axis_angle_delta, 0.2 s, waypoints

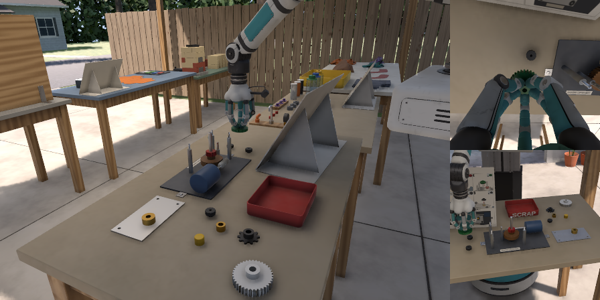R 722 -85 103, -1 0 -100, 63 78 0, 13, tips 0 -15 146, 14 -4 146, 9 11 146, -9 11 146, -15 -5 145. Camera 44 775 438, 61 -70 -37, -76 -65 -3

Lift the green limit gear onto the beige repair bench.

position: 0.8 -3.9 -2.9; rotation: 0.02 -0.12 0.99 4.0; gripper: 0.0; thumb: 0.0 1.1 -0.6; index: -1.8 0.4 -1.1; middle: -1.1 -1.3 -1.0; ring: 1.2 -1.3 -1.1; little: 1.6 0.5 -0.9
